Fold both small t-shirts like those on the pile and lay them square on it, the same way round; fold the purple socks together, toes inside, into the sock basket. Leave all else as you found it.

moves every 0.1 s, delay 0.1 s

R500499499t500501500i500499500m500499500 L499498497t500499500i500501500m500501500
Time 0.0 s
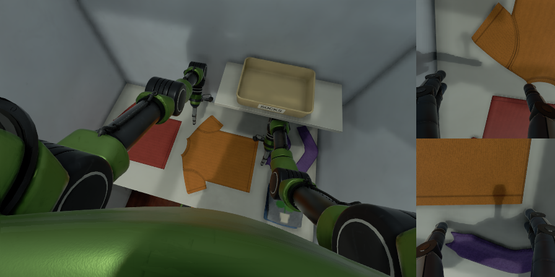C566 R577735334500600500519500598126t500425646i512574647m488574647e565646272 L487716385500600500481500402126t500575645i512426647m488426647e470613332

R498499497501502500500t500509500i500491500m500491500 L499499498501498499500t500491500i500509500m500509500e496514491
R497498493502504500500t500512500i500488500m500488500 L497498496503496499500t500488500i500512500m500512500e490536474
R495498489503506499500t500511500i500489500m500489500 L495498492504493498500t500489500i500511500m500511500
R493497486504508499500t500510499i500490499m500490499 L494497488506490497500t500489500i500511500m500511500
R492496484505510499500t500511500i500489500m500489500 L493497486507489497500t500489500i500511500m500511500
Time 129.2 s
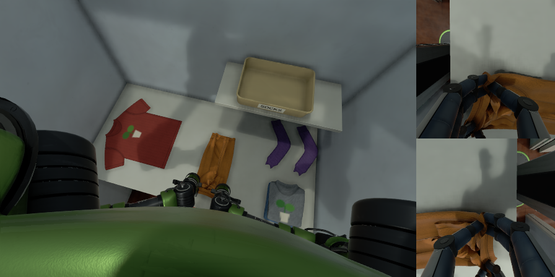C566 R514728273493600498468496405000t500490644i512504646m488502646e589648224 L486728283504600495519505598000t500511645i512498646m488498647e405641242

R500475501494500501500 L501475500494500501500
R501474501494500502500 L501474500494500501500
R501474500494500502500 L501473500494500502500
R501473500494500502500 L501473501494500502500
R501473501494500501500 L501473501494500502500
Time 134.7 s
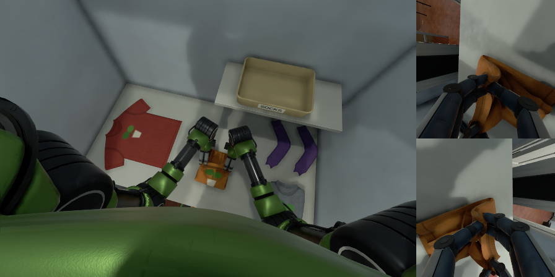C566 R526719307479580444474440424000t500490644i512505646m488503646e556654244 L497719314489580441514560578000t500511644i512498646m488498647e454653264

R505516515494500501500 L504516514494500502500
R504514513494500501500 L504514512494500502500
R503512510493500501500 L503511509494500501500
R503510508493500502500 L502509508494500501500
R503509507493500502500 L502508506494500502500
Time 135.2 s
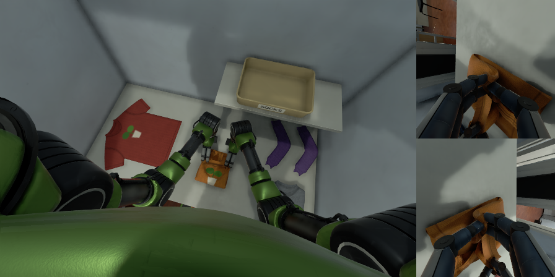C566 R528725313477574436475432431000t500490644i512505646m488503646e554652255 L499725320487573433512568572000t500511644i512498646m488498647e460652274

R502507507494500502500 L502507506494500502500
R502506506494500502500 L502506505494500502500
R501505505494500502500 L501505504494500502500
R501504504494500502500 L501504504494500501500
R501504503495500501500 L501503503495500501500
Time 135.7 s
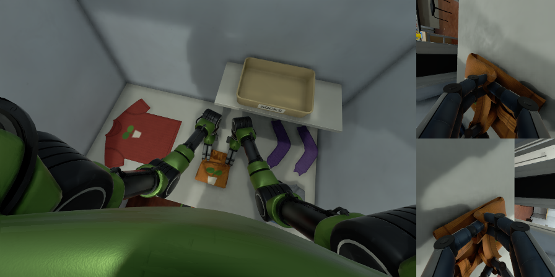C566 R529728315475567430477425437000t500490644i512505646m488503646e553650263 L499728322485566427510575566000t500511644i512498646m488498647e464649282

R501503502495500501500 L500503502495500501500t500474485
R500502501496500501500 L500502501496500501500
R500501500496500501500 L500501500496500501500
R500501500 L500500500497500501500
hold
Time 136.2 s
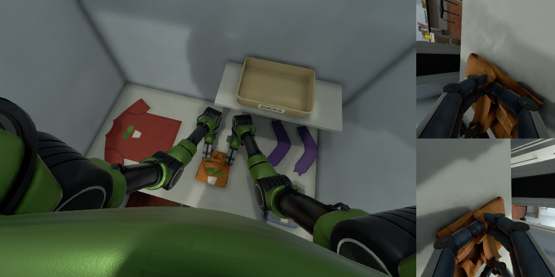C566 R529729316474561426479421443000t500490644i512505646m488503646e553648269 L500729323484561422509579560000t500511644i512498646m488498647e467648287

hold
hold
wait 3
R500499498
hold
hold
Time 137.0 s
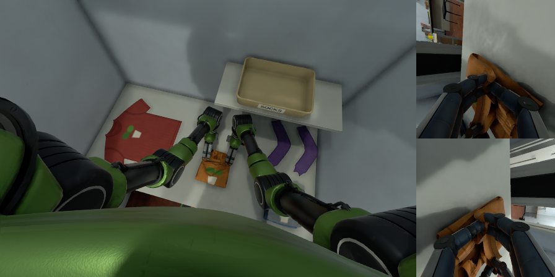C566 R529729316474561425479421443000t500490644i512505646m488503646e553648269 L500729323484560422509580559000t500511644i512498646m488498647e467647287

hold
hold
R501500500499500500500 L500500501499500500500
R501501502497500501500 L501501503498500501500
R502501504496500501500 L501501505497500501500
R502501506496500501500 L501502506497500501500
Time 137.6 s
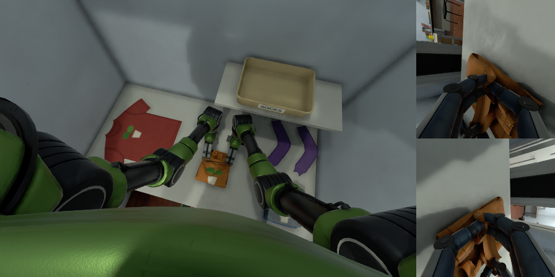C566 R529729316473559424479419445000t500491644i512505646m488503646e553647272 L500729324484559421509581558000t500511644i512498646m488498647e468646290

R502501506496500501500 L501502506496500501500
R502502506496500501500 L501502506496500501500
R502501505496500501500 L501501506496500501500
R502501504 L501500505497500501500
R501500502
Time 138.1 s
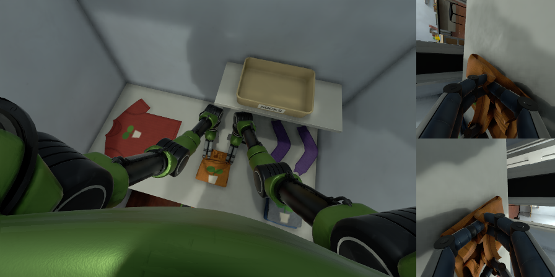C566 R530730319472555421480416449000t500491644i512505646m488503646e552644278 L500730326483554418507584554000t500511644i512498646m488498647e471643296

Rt500526485
hold
hold
R500499499i500479488m500480489 Li500520488m500524486
R501499500t500517491i500488493m500489494 L500499500t500483491i500511493m500513492
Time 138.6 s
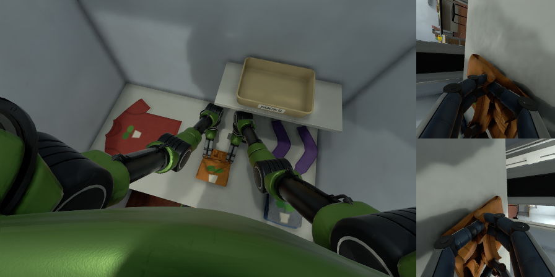C566 R530730319472554420480416450000t500491644i512505646m488503646e552643280 L500730327482553417507585553000t500511644i512498646m488498647e473641299

R501498501t500499498i500506498m500507499 L500498501t500500498i500492499m500493498
R501497502t500486501i500518500m500520501 L500497502t500513501i500480500m500481499
R500496502t500482502i500519500m500522501 L500496501t500517502i500478501m500478500
R500496501t500483503i500517501m500518501 L500496501t500516503i500482501m500481501
R500496501t500493501i500508500m500508500 L501496501t500507501i500492501m500491501
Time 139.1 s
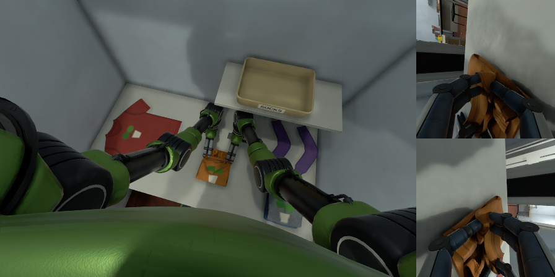C566 R530730320472554420480416450026t500478645i512521646m488521647e552643280 L501729327482553417507585553026t500523645i512479646m488480646e473641299

R501496501t500499500i500502500m500502500 L501496501t500501500i500498500
R501496501m500499500 L501496501
Rt500503499i500499500 L500497501i500501500m500501500
R500498500t500506498i500496499m500496499
Rt500507498i500495499m500495499
